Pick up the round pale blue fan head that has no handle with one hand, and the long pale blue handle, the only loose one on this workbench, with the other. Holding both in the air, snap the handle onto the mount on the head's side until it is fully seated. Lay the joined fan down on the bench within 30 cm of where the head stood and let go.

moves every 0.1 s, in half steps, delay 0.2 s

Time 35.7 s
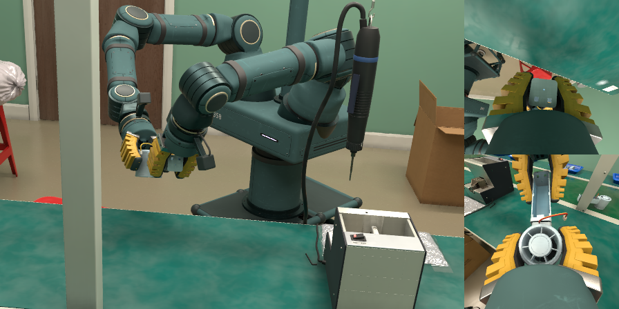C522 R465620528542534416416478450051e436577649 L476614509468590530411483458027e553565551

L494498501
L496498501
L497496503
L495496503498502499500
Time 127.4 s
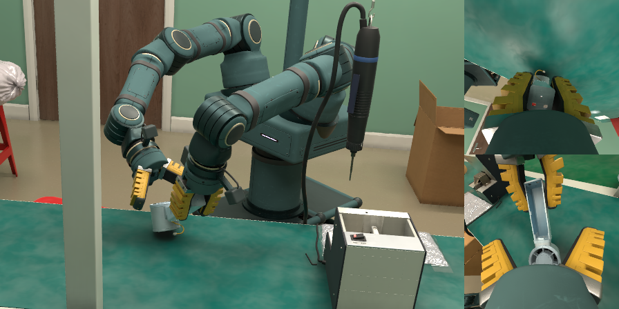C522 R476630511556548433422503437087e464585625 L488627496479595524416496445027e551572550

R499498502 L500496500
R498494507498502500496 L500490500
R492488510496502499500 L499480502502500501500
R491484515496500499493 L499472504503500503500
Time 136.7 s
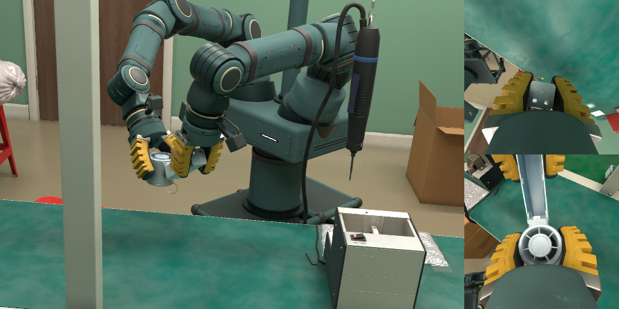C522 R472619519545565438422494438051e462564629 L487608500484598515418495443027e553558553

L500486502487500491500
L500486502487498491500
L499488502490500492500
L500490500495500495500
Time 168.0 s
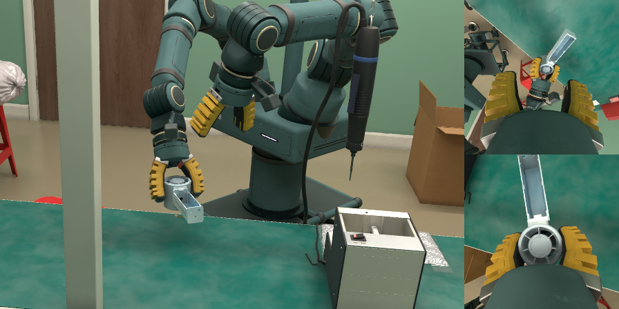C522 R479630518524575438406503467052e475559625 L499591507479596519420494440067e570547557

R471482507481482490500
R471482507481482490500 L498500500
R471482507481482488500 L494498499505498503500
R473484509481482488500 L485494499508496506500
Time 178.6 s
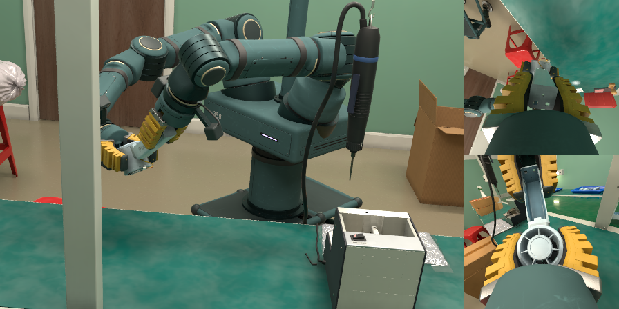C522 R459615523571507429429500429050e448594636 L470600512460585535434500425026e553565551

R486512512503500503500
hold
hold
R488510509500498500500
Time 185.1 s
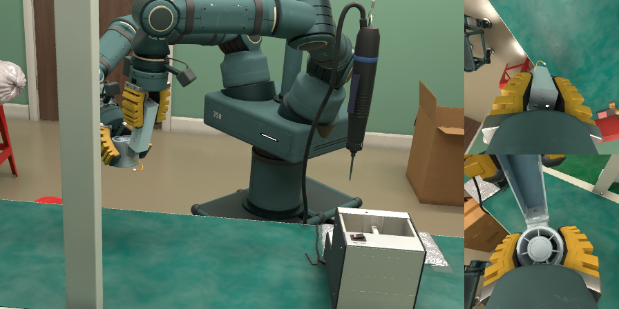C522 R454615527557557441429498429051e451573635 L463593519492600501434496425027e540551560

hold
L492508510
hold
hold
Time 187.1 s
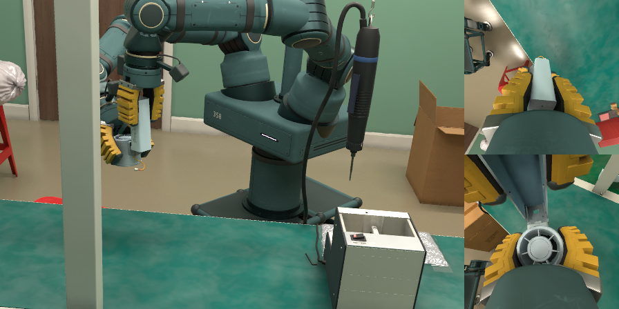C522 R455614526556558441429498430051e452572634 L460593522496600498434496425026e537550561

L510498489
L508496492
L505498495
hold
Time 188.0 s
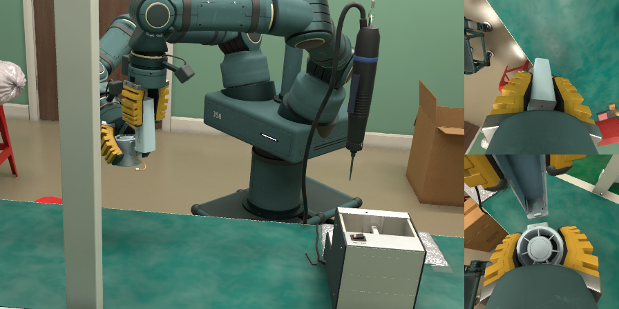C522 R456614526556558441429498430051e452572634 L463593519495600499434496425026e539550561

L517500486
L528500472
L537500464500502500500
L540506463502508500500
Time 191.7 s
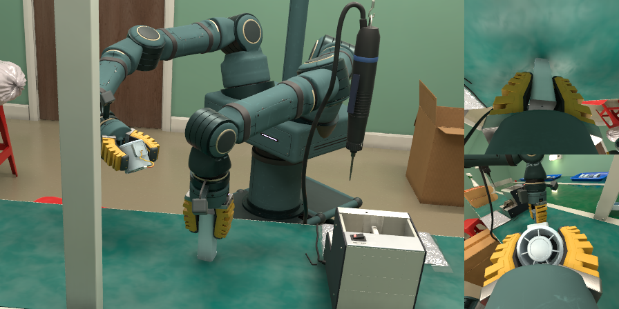C522 R459616524568519430428501430051e446588638 L496635494502599515405497530028e550578549

hold
L500498500
L500490502
L499478504
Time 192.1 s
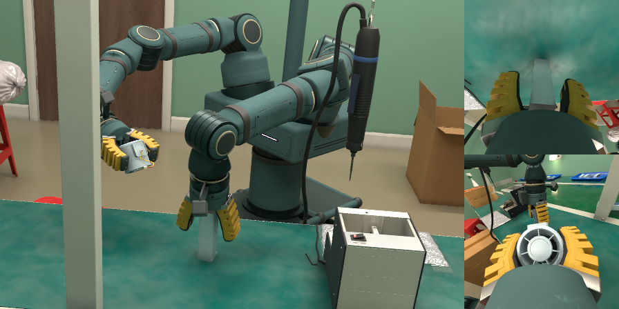C522 R459616524568519430428501430051e446588638 L496635494502599516405497530061e550579549

L499460506
L499446506
L498438509502498501500
L491438515504494501500
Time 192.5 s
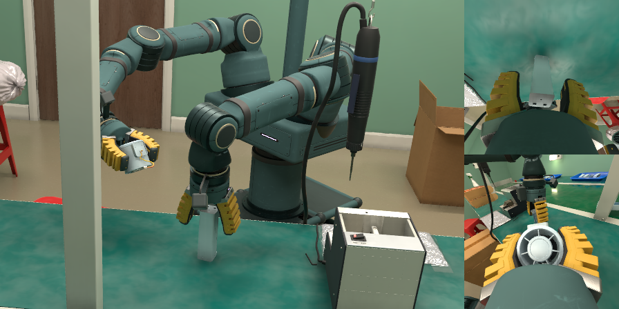C522 R459616524568519430428501430051e446588638 L496633494502599516405497530061e551576550

L483448523509488502500
L472452529515482502500
L465460533519476503500
L460464537521470503500
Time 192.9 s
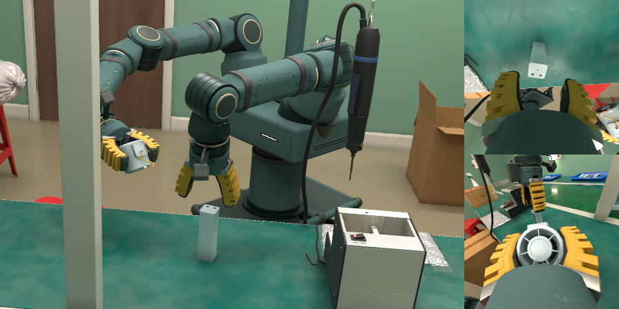C522 R459616524568519430428501430051e446588638 L495620497501598518404496527061e551570551

L458468539521468503500
L460470537522470505500
L464476531522470505500
L470482522522470505500
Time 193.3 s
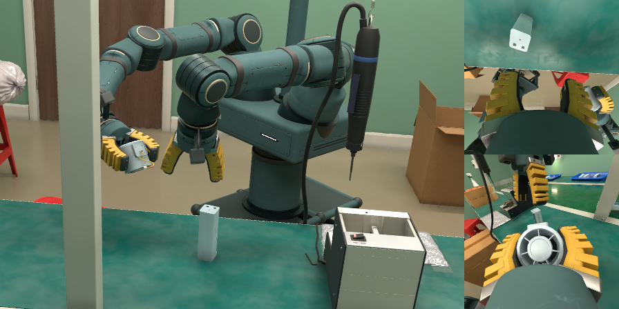C522 R459616524568519430428501430051e446588638 L486611505493595532401491505061e546569552

L476490512522470505500
L479496507522470505500
L481498505521470503500
L483498504521470503500
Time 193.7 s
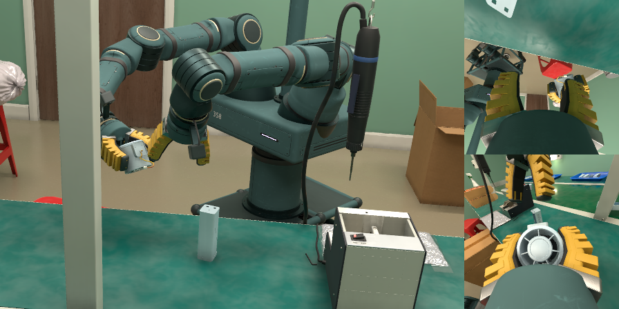C522 R459616524568519430428501430051e446588638 L479606510481588543402488481061e544570552

L481498505522470505500
L481498505522468505500
L482498502522468505500
L483496504522470505500
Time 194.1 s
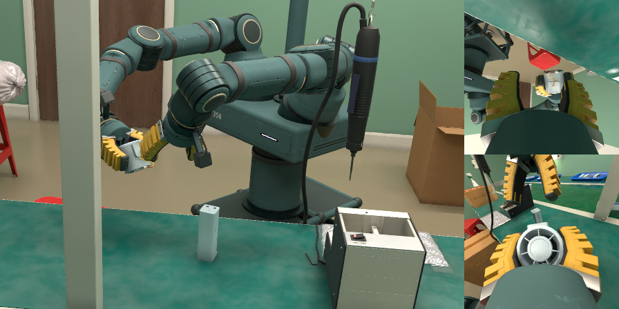C522 R459616524568519430428501430051e446588638 L475606511468580551409491459061e543573552

L483498504522470505500
L483498504519474503500e525520494
L488498503515480502500e519520493
L492500500509486502500e515518494
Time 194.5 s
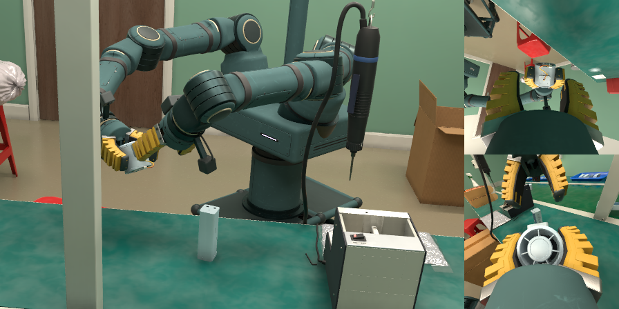C522 R459616524568519430428501430051e446588638 L471605512454570554421496438061e547575550

L496498501505492503500e514506497
hold
L500500500
hold
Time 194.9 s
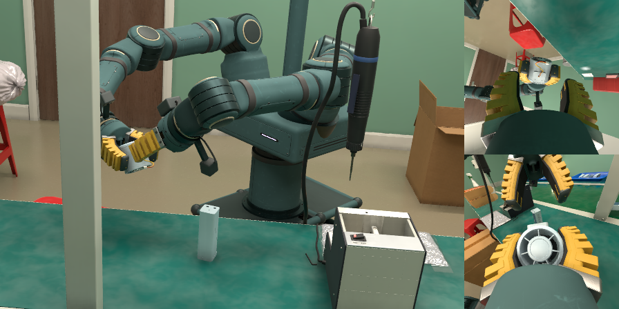C522 R459616524568519430428501430051e446588638 L469605512447565554429500430061e551579549

L500500500500500500497
L500502500498502500500
L500502500495506505500
R502500501500498500500 L500502500492512510500
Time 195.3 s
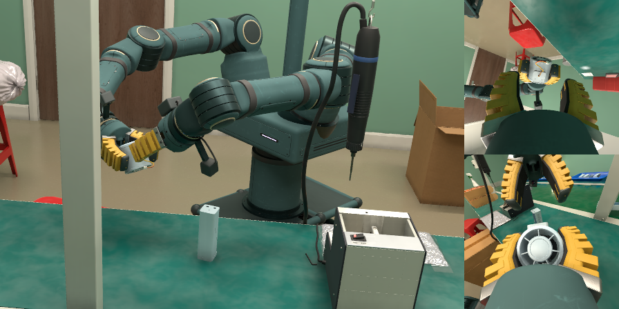C522 R459616524568519430428501430051e446588638 L469605512447565554429500430061e551579549

R503500503 L500504500487516515495
R503500503 L500506502484520518500
R503500503 L500506502484524520496
R503500503500498500500 L500504502485524522500
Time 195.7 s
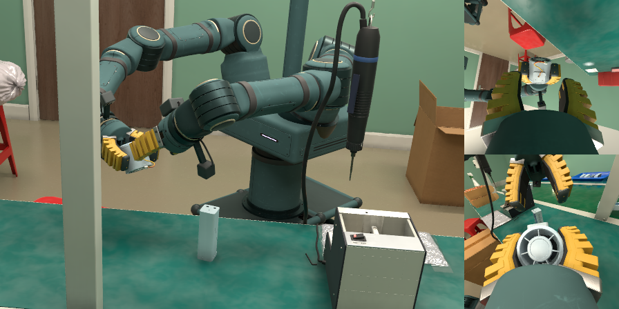C522 R459616524569519430429501430051e446588638 L469606512446564555424491436056e551579549

R501500504 L500504500483524523497
R503500505 L502504500483524523500
R503498505 L502506501482524521496
R503500503500498498500 L500508502482524521500
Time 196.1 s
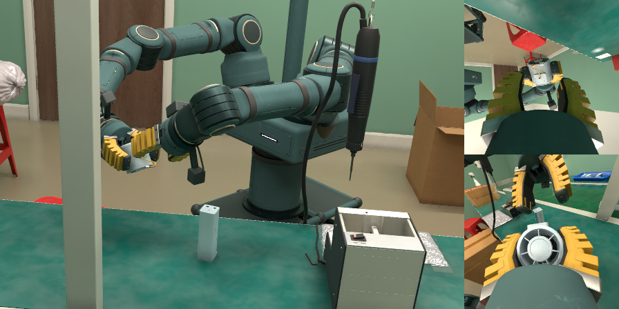C522 R460616525569519431429501429051e445587639 L469607512446563556418474449052e551581549

R503500503 L502506500483524523496
R503500503 L500504500483524523500
R501498504 L500504502484524520497
R503500505500498500500 L500504502484524520500
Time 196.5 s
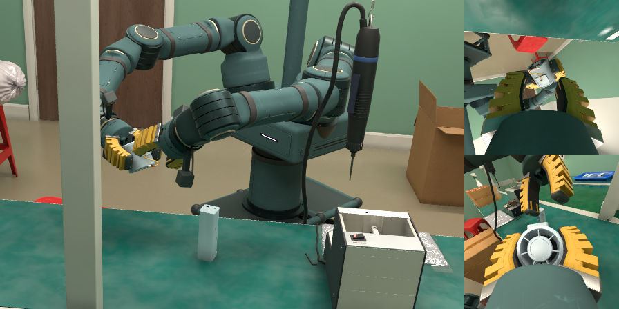C522 R461616526570518431430501429051e444587639 L470608512446561558416453472047e550584549

R503500505 L500506500483524523496
R503500503 L500506502483524523500
R503498503 L500504502483524523496
R503500505500498500500 L500504500482524521500
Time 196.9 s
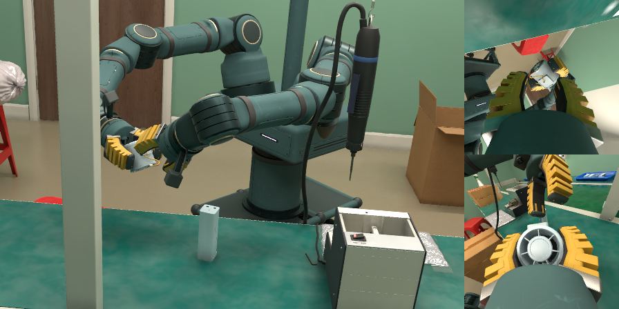C522 R461616527571518432431501428051e443587640 L470609513447560560422438492043e549585549

R503500505 L500506500482524521496
R503500503 L500506502485524522500
R503500503500498500500 L502506501485524522497
R503500503 L502504501482524521500
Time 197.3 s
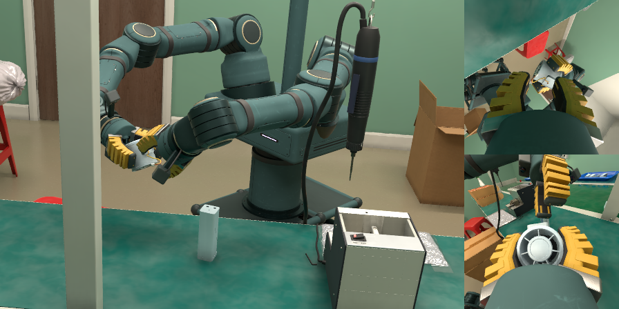C522 R462616527571518432431501428051e443586641 L470610513448559562434427514038e546586550

R503500503 L500504500484522518497
R503500503 L500504500487518515500
L499504502491512513500
R500500502 L502502500496506507500
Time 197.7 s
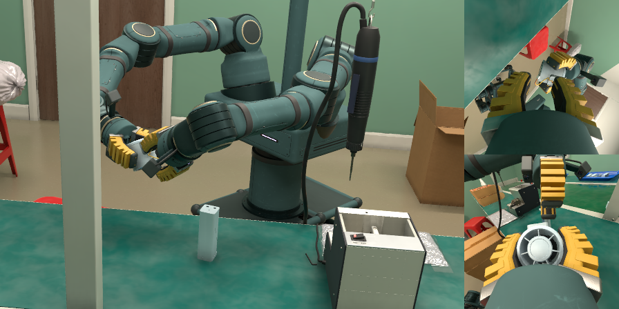C522 R462616528572518433432501427051e442586641 L470611513450559564449421534035e544587550

L502500500499502502500
hold
L500500500
L500500500500500500500
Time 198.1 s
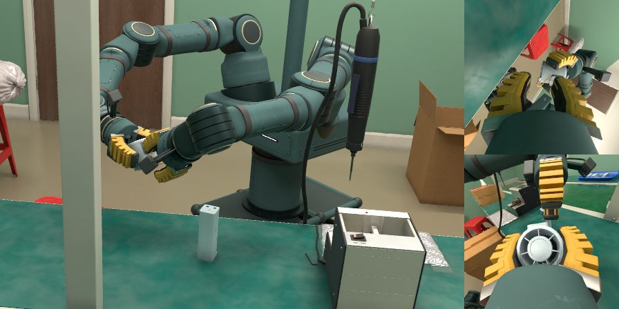C522 R463616529572518433432501427051e442586642 L471611513450558564456419540035e544588550

L498502500500500500496
L497506505
L496510507
L492512510
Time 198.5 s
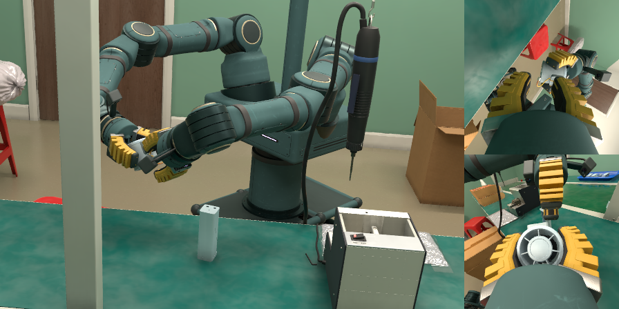C522 R463616529572518433432501427051e442586642 L470612513450558564457419540035e544588550

L491512513
L491514513500500500491
L494514510500500500489
L492512510
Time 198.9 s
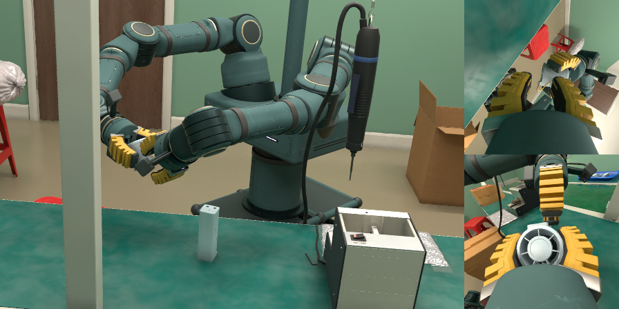C522 R463616529572518433432501427051e442586642 L469614515450558564456419540033e546589550

L494510508
L497506505
hold
hold
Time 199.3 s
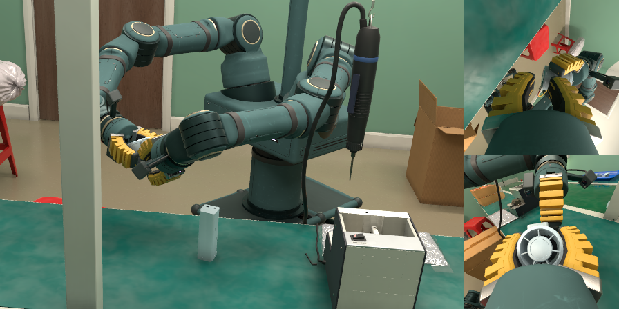C522 R463616529572518433432501427051e442586642 L467616517450558564456419540024e547591550

L500498500500500500476
hold
L500500500
hold
hold
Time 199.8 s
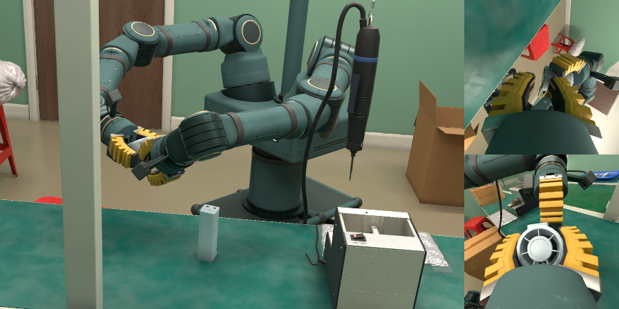C522 R463616529572518433432501427051e442586642 L467617518450558564456419540024e547591550

hold
hold
hold
L502498500
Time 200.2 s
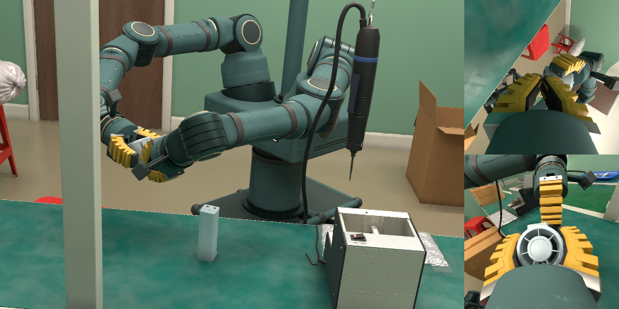C522 R463616529572518433432501427051e442586642 L467617518450558564456419540000e547591550

R500500500500500502500 L503496497500500502500
L505492497
hold
L500498500502500500500
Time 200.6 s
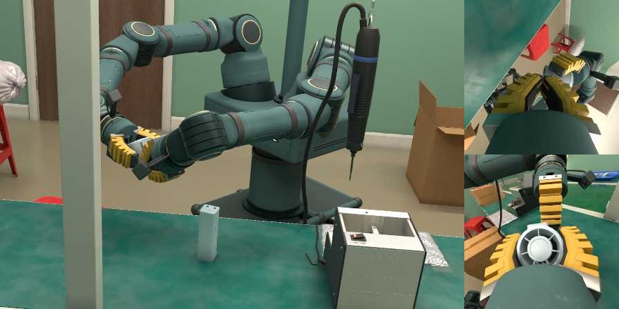C522 R463616529572519433432501427051e442586642 L468616517450558564457419540000e548591550

hold
hold
hold
L500500500500500500518
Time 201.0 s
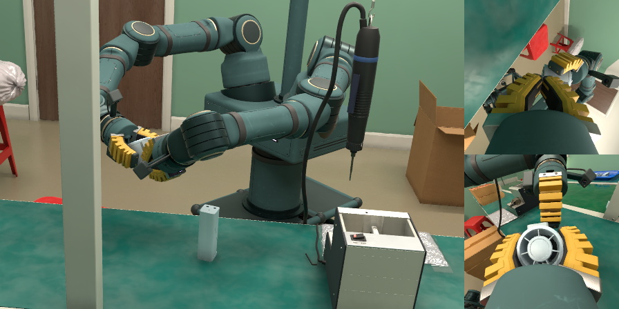C522 R463616529572519433432501427051e442586642 L468616517450557565457419539000e547591550

hold
hold
hold
hold
hold
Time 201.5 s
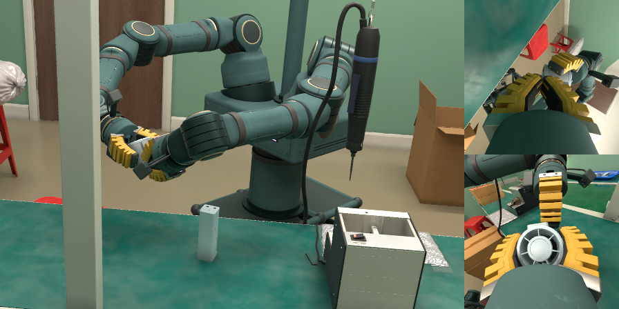C522 R463616529572519433432501427051e442586642 L468616517450557565457419539001e547591550

L502500501
L508500506
L513500511
L514502513
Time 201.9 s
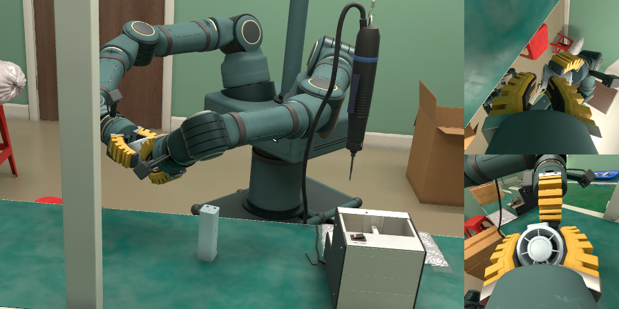C522 R463616529572519433432501427051e442586642 L468616517450557565457419539020e548591550

L507504513
L500506510
L496506507
L497504505
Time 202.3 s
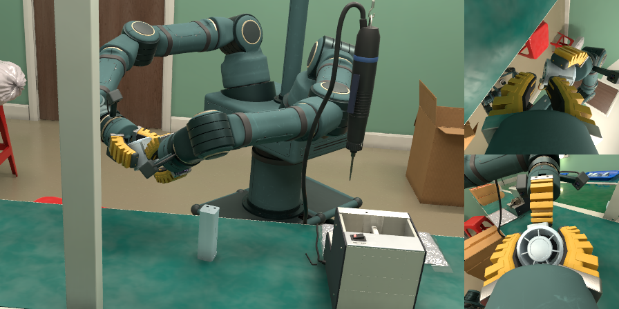C522 R463616529572519433432501427051e442586642 L470616520450558565457419539020e554592548

hold
hold
L498500500500500500480
hold
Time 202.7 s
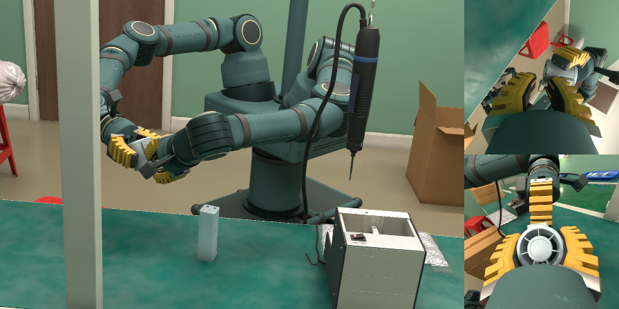C522 R463616529572519433432501427051e442586642 L470617521450557565457419539020e555593548

hold
hold
hold
hold
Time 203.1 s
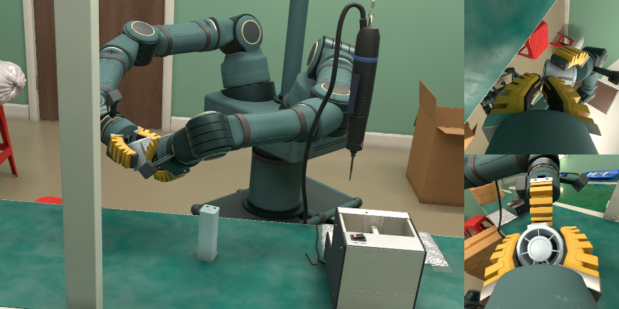C522 R463616529572519433432501427051e442586642 L470617521450557565457418539000e555593548

hold
hold
L503498497
L507494494
L510492491
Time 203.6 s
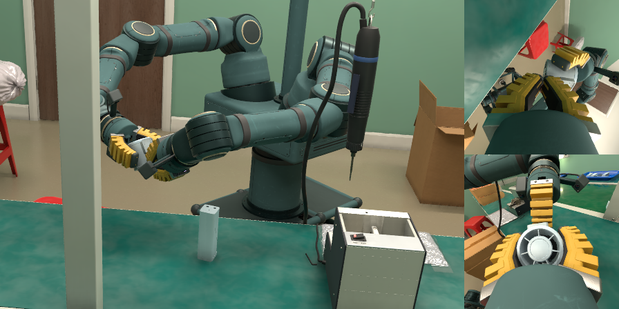C522 R463616529572519433432501427051e442586642 L469617521450557565457419539000e554593548

L510490491
L508492492
L507492494
hold
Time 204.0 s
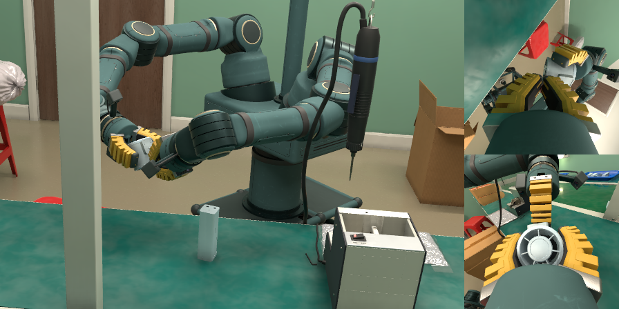C522 R463616529572519433432501427051e442586642 L471616519450557565457419539000e555592548

L501498498
hold
hold
L502500500500496498500
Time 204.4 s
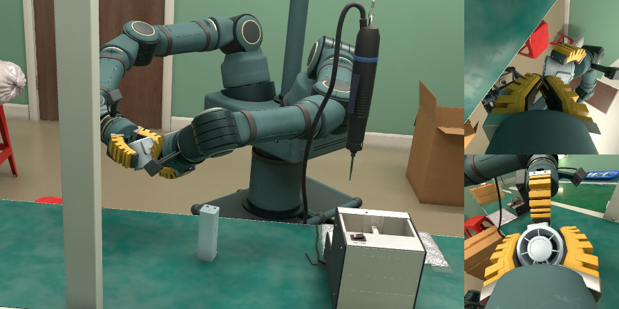C522 R463616529572519433432501427051e442586642 L472615519450557565457419539000e555591548

R500500500500500502500 L502498500499492496500
R500500498503500503500 L501496498496486493500
R500500498505500503500 L500496498496480491500
R498500499505502503500 L501494498495476489500
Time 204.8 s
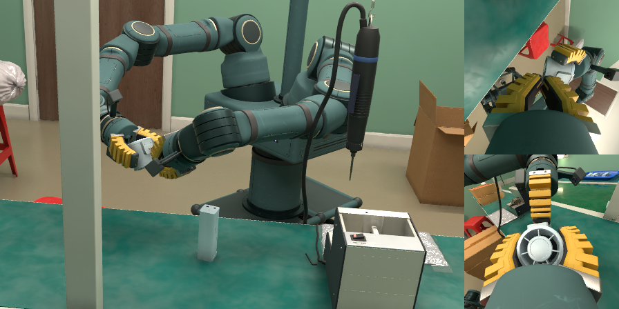C522 R463616529572519433432501427051e442586642 L472615518449558564455419538000e556591548

R498500499503502505500 L501496498495476487500
R498500499503500505500 L500496498495474487500
R499500496503500505500 L500496498495474487500
R499502496505502503500 L501496496497474486500
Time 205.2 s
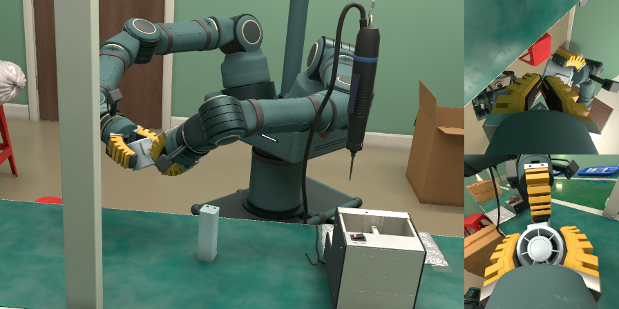C522 R462616528571523433431501428051e442584641 L472614518445565552443425533000e563588547

R498500499505502503500 L499496496497476486500
R498500499503500505500 L499496496497476486500
R500500498503500505500 L500496498496476484500
R500500498505500505500 L501496498496474484500
